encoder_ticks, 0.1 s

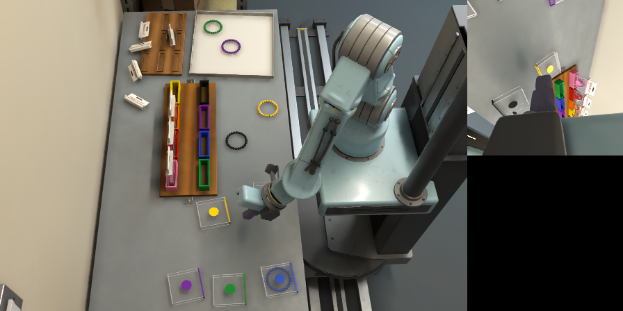R joints -57 22 -6 136 -107 28 47, 387 283 127, 59 6 -80, 80 4 59, 0. Torso joints 494. Base. Camera 442 833 1281, -2 -53 -85, -100 3 0
1404,2301,1985,3592,827,2363,2581,0,494,0,0,2048

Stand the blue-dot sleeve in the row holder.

1373,2307,1997,3591,819,2406,2595,18,494,0,0,2048
